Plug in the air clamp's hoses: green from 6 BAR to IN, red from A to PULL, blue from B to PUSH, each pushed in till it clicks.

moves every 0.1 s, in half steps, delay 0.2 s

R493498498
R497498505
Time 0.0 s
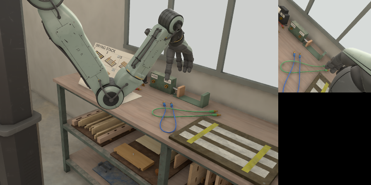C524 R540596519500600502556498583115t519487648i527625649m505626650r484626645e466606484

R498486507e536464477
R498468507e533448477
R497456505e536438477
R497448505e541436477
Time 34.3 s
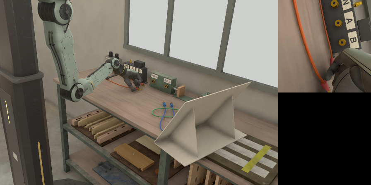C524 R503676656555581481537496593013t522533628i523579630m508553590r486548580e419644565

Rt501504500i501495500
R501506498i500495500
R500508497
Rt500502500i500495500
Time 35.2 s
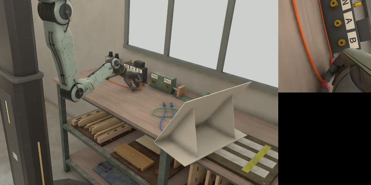C524 R504676656556581482537495593003t522540628i524571630m508553590r486548580e419644565

Rt502514493i503485492m500499496r500500496
Rt503521489i504480488
Rm500500496r500500496
R498508496i504479488m500500496r500500497
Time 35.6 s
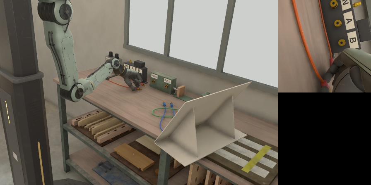C524 R504676656556581482537495593001t522541628i524570630m508552587r486549577e419644565

R498484496497500500500t503520489m500500496r500500497
R500454497m500500496r500500497
R506426499497498500500m500500496r500501497
R509426494492496504500t504519490i503481488m500500496r500501497
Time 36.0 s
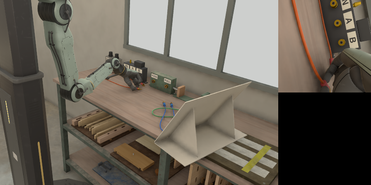C524 R503674656556581481538496593000t521542628i525570631m508552582r487549574e419644566

R521466486484490511500t504519489m500500496r500501497
R533510480479482514500t504520488i503480486m500501497r500501497
R535528477479478517500
R533524477482476517500m500502499r500501498
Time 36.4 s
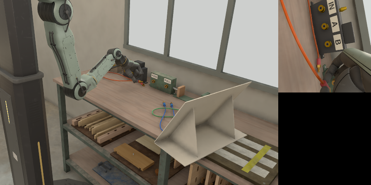C524 R506663654553582478532505595000t521542628i525570631m508552577r486550570e425642571

R531520476485474516500
R529516475486472515500
R529510475489470514500
R529506475493468515500
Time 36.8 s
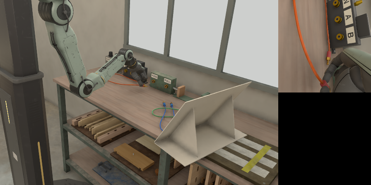C524 R514669648547585477511521597001t521542628i526570631m508554576r486551567e433640574

R531502476497468513500
R528500476499468512500
R528494476500466510500
R528490476504466508500
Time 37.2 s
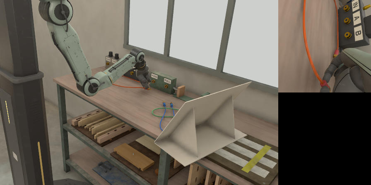C524 R520670643543589484485525596001t521542628i526570631m508554576r486551567e441637574

R528488476508468506500
R529484475509468504500
R528480473510468503500t505520489i503479486r500501500
R527478475512468501500
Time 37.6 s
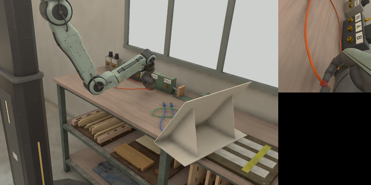C524 R525668639541591497462521590001t521542628i526570631m508554576r486551567e447635574

R525478474513468500500t505518490i503481487
R528476476514470498500t503515492i503485490m500500499r500501499
R532492491511478499500t501511494i502489493
R538508509508486499500t500509495i501491495
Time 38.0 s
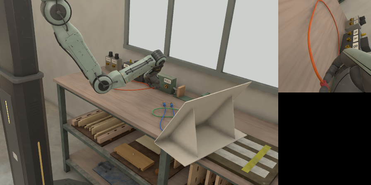C524 R531664634539591515441513579001t523541629i524570631m508554576r486552567e456632571

R534520521504492501500i501491495
R527522523t500511495i502490495r500499501
R513514515t500513493i502488493m500500501
Rt501515492i503486492
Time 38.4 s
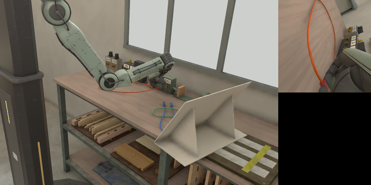C524 R539665636537589527431507572002t524541629i524569630m508554575r486553566e465626572

hold
Rt500510495i502491495m500500499r500501499
hold
hold
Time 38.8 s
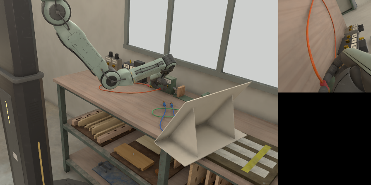C524 R540666637537589526431508572002t524541629i526569630m508554576r486552567e465626573

R502498501502498497500
R502498501505496494500
R503498502509494492500
R502496504510494490500
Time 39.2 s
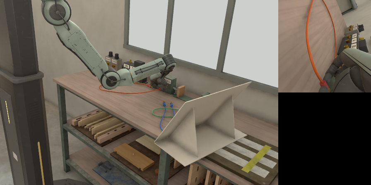C524 R540666638538588527431508572002t524541629i525569630m508554575r486553566e465626572

R502498504509496492500
R502500501508496493500
hold
hold
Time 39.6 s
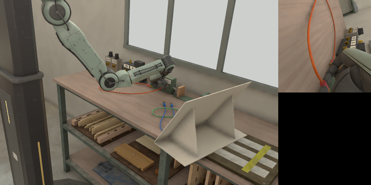C524 R541665639542584534428508569002t524541629i525569630m508554575r486553566e463628571

R504500505500498500500
R505500506499498502500
R505500506499498502500
R505500506
